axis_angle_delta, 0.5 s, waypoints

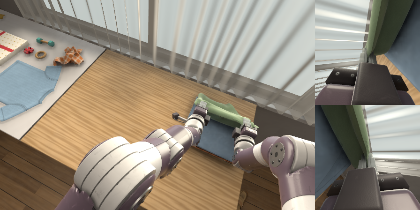R 669 -150 152, 94 -2 -35, 35 -1 94, 8. L 675 47 152, 93 -3 -35, -35 1 -94, 7. Base. Camera 154 78 847, 52 19 -83, 41 -91 5

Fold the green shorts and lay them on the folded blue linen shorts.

right position: -2.9 0.0 -2.2; rotation: -0.13 -0.97 -0.21 0.4; gripper: 0.4
left position: -2.9 0.0 -2.3; rotation: 0.33 -0.67 0.67 0.1; gripper: 0.5
base: 0.0 0.0 0.0
